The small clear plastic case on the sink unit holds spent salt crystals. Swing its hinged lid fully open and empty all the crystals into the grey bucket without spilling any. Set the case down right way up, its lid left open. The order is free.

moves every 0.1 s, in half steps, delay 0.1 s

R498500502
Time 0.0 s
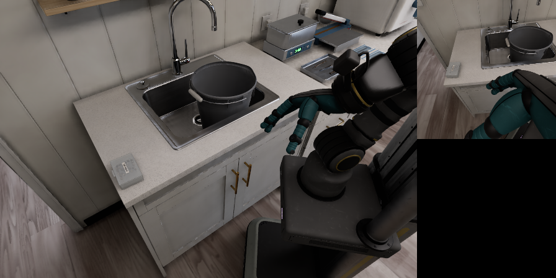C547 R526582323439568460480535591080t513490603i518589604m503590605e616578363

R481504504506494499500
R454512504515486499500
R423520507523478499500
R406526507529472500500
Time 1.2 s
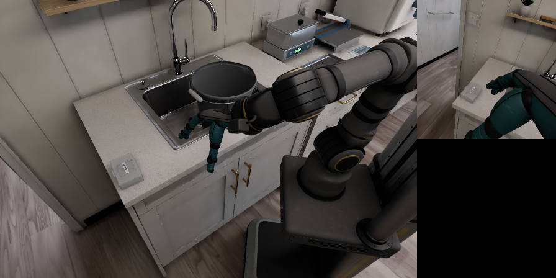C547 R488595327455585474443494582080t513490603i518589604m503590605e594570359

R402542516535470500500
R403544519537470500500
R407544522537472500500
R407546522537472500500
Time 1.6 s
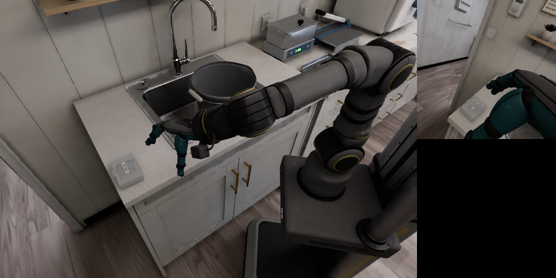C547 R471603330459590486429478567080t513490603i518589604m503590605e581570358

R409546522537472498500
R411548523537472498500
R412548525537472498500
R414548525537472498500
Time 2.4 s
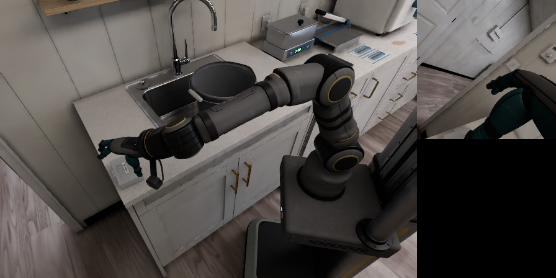C547 R441620339463591515412460525080t513490603i518589604m503590605e556576357

R426552528538474496500
R428552527540474497500
R430554527540476497500
R435554526540476497500
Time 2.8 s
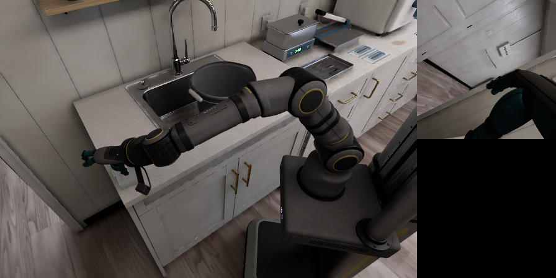C547 R428630344462587531409459501080t513490603i518589604m503590605e544583357

R438556527538476496500
R443556526540476495500
R445556524540476495500
R450556521540476495500
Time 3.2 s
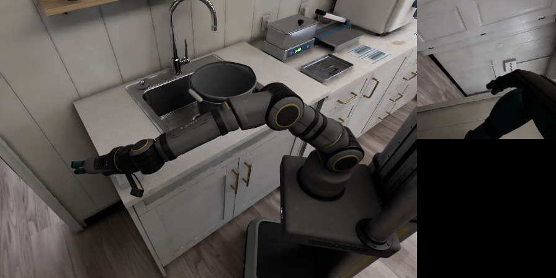C547 R417640348459579545409465479080t513490603i518589604m503590605e535593357

R454558522540476495500
R458558521540478495500
R461556520536480494500
R465550517534482495500
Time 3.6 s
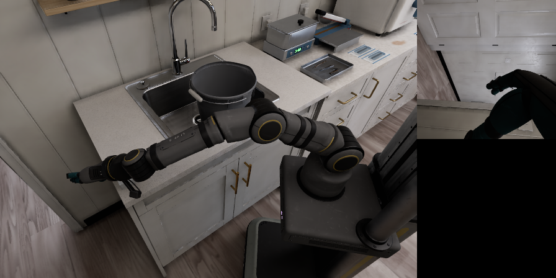C547 R409650352455568558412476459080t513490603i518589604m503590605e528603356

R476536513523486497500
R488518508515492499500
hold
hold
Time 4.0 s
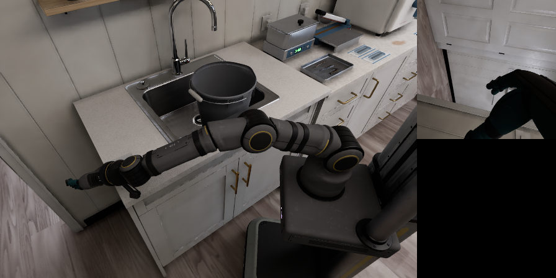C547 R405655354452561563415484450080t513490603i518589604m503590605e524611356

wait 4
R500496502
hold
hold
hold
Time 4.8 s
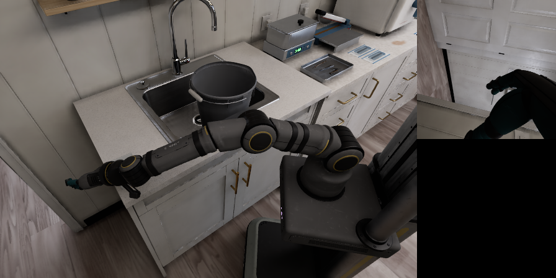C547 R405655354452561563415484450080t513490603i518589604m503590605e524611356

R502526500
R502550500
R507562504
R510550509498500500500
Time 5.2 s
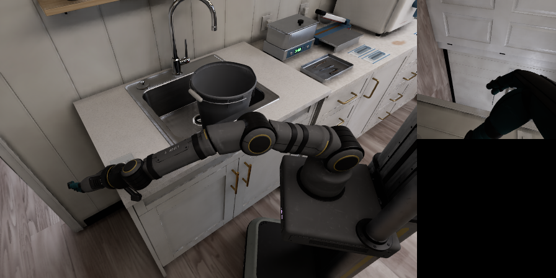C547 R405660354452561563415484450080t513490603i518589604m503590605e523612355

R516526512
R516506510
R513488507
R507476506
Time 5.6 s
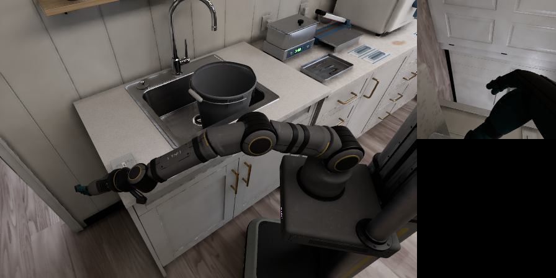C547 R407665356452561563415484450080t513490603i518589604m503590605e524612354

R503464503
R505456503
R511448507
R520446513
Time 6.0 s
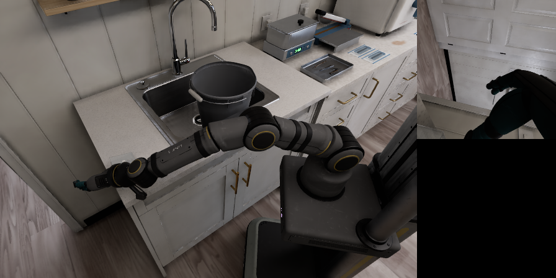C547 R408659356452561563415484450080t513490603i518589604m503590605e525608355

R534444522
R546446531
R559452538
R566462542
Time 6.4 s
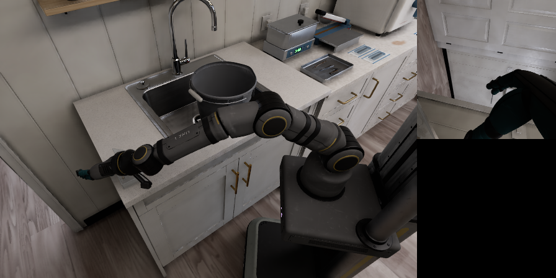C547 R414649360451561563415484450080t513490603i518589604m503590605e530599357

R570478543
R571492541
R563504537
R552510532
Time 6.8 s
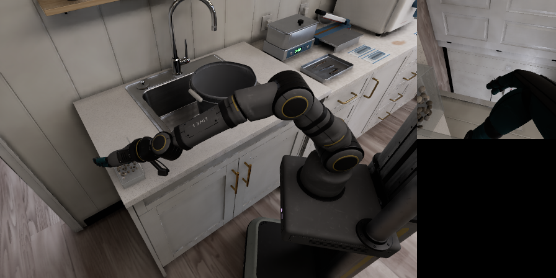C547 R426646367451561563415484450080t513490603i518589604m503590605e540587359

R538512523
R525510518
R512506509
R503504505
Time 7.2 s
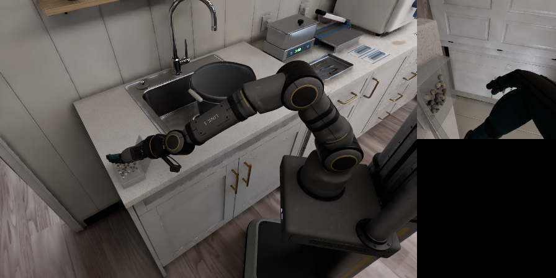C547 R432647370452561563415484450080t513490603i518589604m503590605e545583362

R485502493
R473500484
R475500486
hold
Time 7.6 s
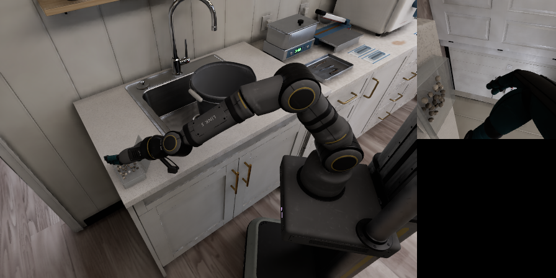C547 R430648369452561563415484450080t513490603i518589604m503590605e543584362

hold
hold
hold
R491514484502496492500t500505501i500495501m500494500
R484530463506492485500t500511501i500489501m500489500
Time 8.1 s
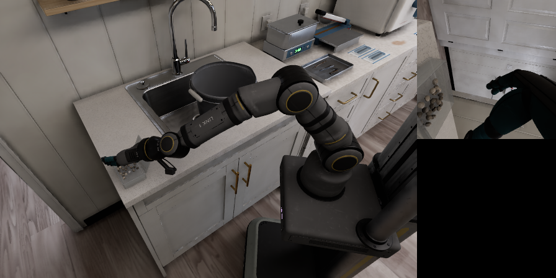C547 R429648368452561563415484450080t513490603i518589604m503590605e542585361

R477544448507488479500t500511501i500488501m500488500
R476548445507488479500t500512500i500489500m500488500
R480548461504490482500t500511500i500489500m500488500
R486546478503494488500t500512500i500489500m500488500
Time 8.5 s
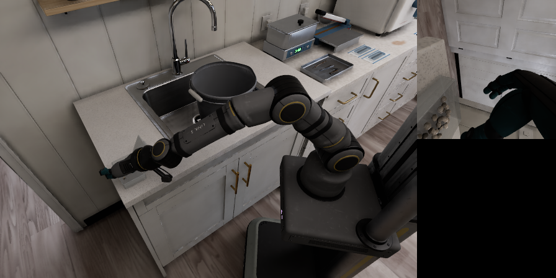C547 R425654361455564562417495445062t513502605i518576606m503577605e538590357

R491542496t500512500i500489500m500488500
R494536501t500503500i500499500m500499500
R497530505t501513498i500492499m500496499
R499526506t500501500i500496500m500496500
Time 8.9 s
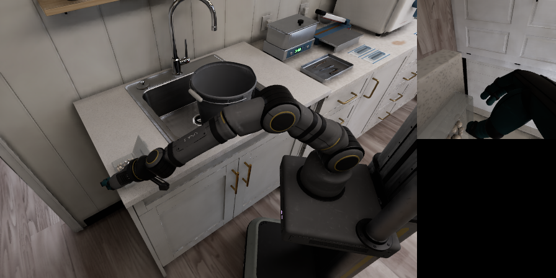C547 R423662358457565562418500443037t513514605i518564606m504564605e534594356

R499516506t500503500
Rt500507499i500494499m500497500
Rt501520494i500486496m500494498
Rt499500500i500501500m500499500
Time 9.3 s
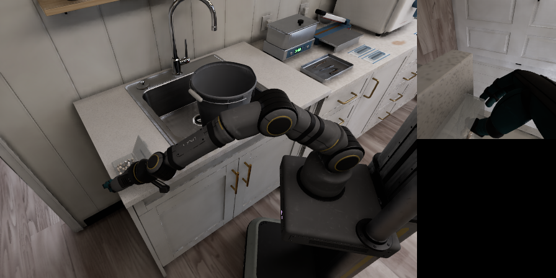C547 R423666359457565562418500443028t513519604i518559605m504560605e532596355

hold
Rt499489503i500508502m500503501
hold
Rm500501500
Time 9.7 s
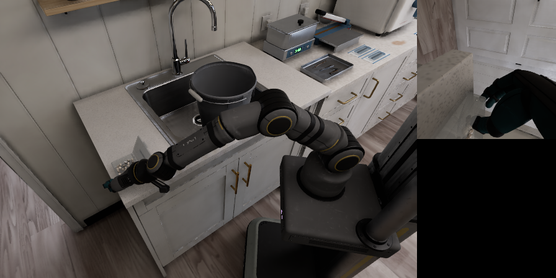C547 R423666359457565562418500443025t512521604i518559605m504559605e532596355

hold
Rt500503500i500498500m500498500
Rt500506500i500495500m500495500
Ri500495500
Rt500505500i500495500m500495500
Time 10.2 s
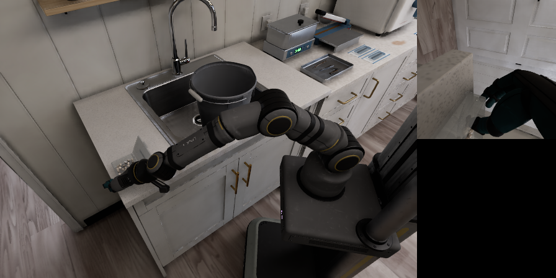C547 R423666359457565562418500443024t512521605i518558605m504558605e532596355

Rt500504500i500495500m500495500
Rt500505500i500495500m500495500
Rt500505500i500494500m500495500
Rt500505500i500494500m500495500
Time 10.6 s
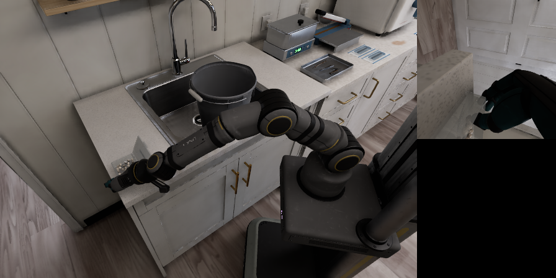C547 R423666359457565562418500443012t512527605i518552606m504552605e532596355

Rt500505500i500494500m500495500
Rt500505500i500494500m500495500
Rt500506500m500495500
Rt501505498i500496498m500499499
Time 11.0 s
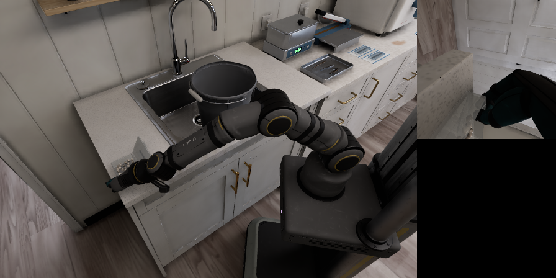C547 R423666359457565562418500443001t513532605i518545606m504546605e532596355

Rt502518492i499488494m500496497
Rt504529484i498480489m501492494
Rt505532481i497478487m501490494
Ri497477487
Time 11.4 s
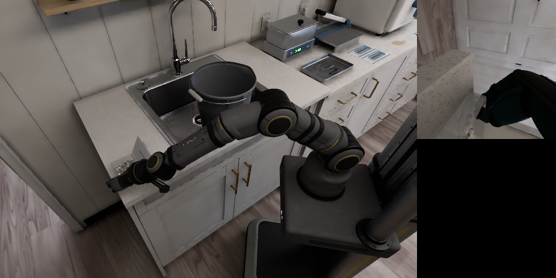C547 R423666359457565562418500443000t513534604i518544605m504545604e532596355

Rm499490495
hold
hold
hold
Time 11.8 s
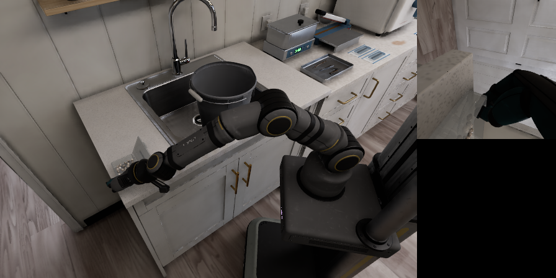C547 R423666359457565562418500443000t513535604i518544605m502544604e532596355

hold
hold
R500480502
R502460502
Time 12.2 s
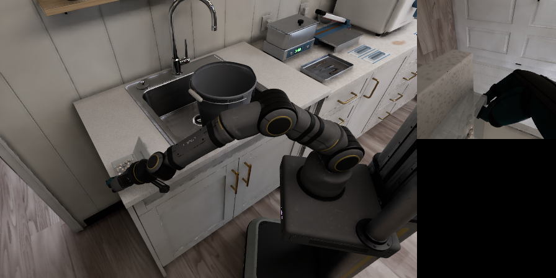C547 R423666359457565562418500443000t513535604i518544605m501544604e532596355

R509436514
R520426529500504500500
R538428558500508500500
R555436580500510498500t503531482
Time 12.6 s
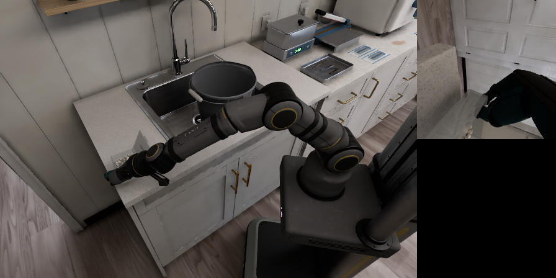C547 R424657361457565562418500443000t513535604i518544605m501544604e536592357

R567444600500512498500
R570448604500514500500
R572452607500514500500
R570454604500514500500
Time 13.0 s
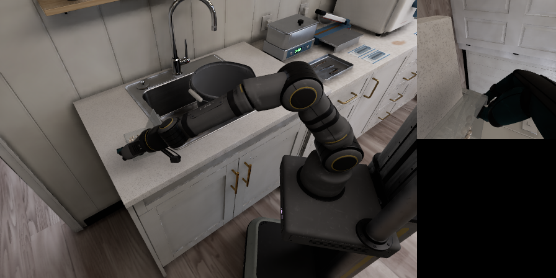C547 R435646376461565565414500449000t513535604i518544605m501544604e546582362

R566456597500514498500
R561460590500512498500
R561464590500512498500
R564466597500512500500
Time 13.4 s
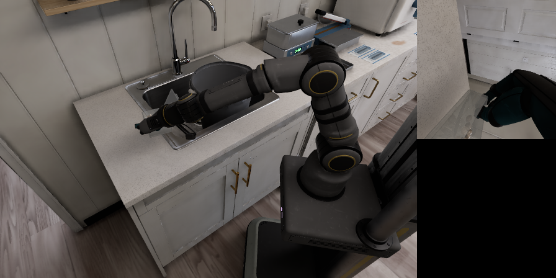C547 R446638393466566568410500456000t513535604i518544605m501544604e557576366

R568470604500514500500
R571476609500516500500
R575486612500516498500
R574492614500514498500
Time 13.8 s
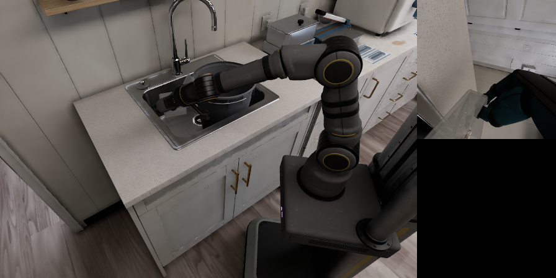C547 R459633411472566570407499463000t513535604i518544605m501544604e566573369

R576496614500514498500t502530482i498476486
R576498616500514500500
R578498616500516500500
R577500618500516500500
